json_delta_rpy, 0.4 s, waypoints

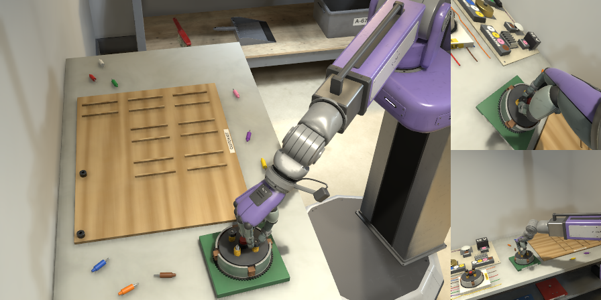R 624 295 949, -1 1 -100, 100 8 -1, 0, tips 15 36 121, 16 62 122, 7 32 70, -8 28 65, -17 31 57. Base. Camera 997 916 1847, -32 -67 -67, -90 43 0

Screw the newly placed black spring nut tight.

{"arm": {"position": {"x": 0.8, "y": -0.1, "z": 0.1}, "rotation": {"roll": -0.3, "pitch": -0.7, "yaw": -56.0}, "thumb": {"thumb_x": 2.3, "thumb_y": 16.0, "thumb_z": -6.1}, "index": {"index_x": 1.9, "index_y": -14.4, "index_z": -3.9}, "middle": {"middle_x": 0.0, "middle_y": 0.2, "middle_z": -0.5}, "ring": {"ring_x": -0.2, "ring_y": 0.0, "ring_z": -1.5}, "little": {"little_x": 0.5, "little_y": 0.1, "little_z": 0.7}}}
